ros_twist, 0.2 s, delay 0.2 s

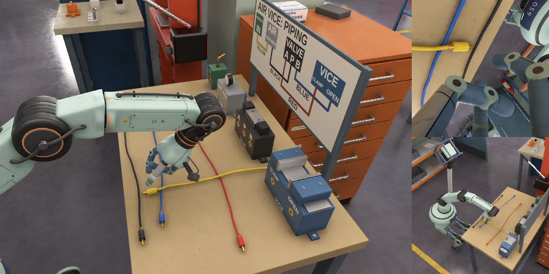R 488 -21 85, -55 19 -81, -77 27 58, 36, tips 0 29 102, 21 12 147, -21 12 147. Base. Camera 355 -593 711, 35 68 -64, 89 -45 1

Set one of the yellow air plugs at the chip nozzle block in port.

twist: {linear: {x: 0.006, y: 0.024, z: -0.128}, angular: {x: 0.01, y: 0.01, z: 0.16}}
gripper: {position: 0.036}
thumb: {thumb_x: 0.000, thumb_y: 0.000, thumb_z: 0.000}
index: {index_x: 0.000, index_y: 0.000, index_z: 0.000}
middle: {middle_x: 0.000, middle_y: 0.000, middle_z: 0.000}
cmd_vel: {linear: {x: 0.000, y: 0.000}, angular: {z: 0.00}}
